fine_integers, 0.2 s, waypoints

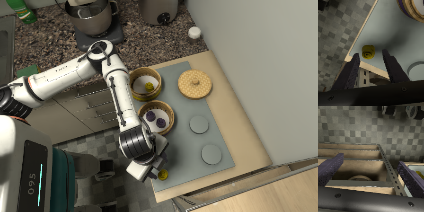R 358 -256 199, 0 0 -100, 0 100 0, 128. L 450 3 89, 15 -14 -98, 71 71 1, 54. Camera 459 -70 754, 4 41 -91, 98 -18 -3
35789,-25615,19860,1,-31412,8,12800,45028,276,8877,11260,27262,-1035,5386

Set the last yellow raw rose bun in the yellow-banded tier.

35821,-25492,19863,2,-31415,-6,12800,44978,-1038,8497,11292,27156,-1137,5386
